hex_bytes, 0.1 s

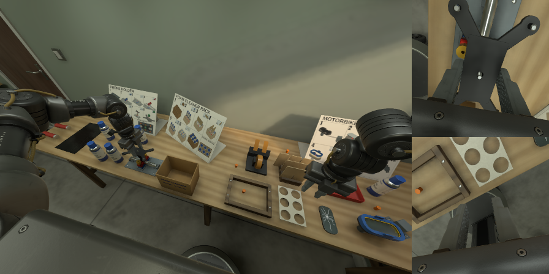R 371 483 207, 0 100 0, 83 0 -56, 31. L -374 596 478, 0 100 -1, 31 1 95, 44. Base. Camera 725, 0 71 70, 100 0 0

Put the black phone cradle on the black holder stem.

800800800800800800B87800800800800800800811800800800
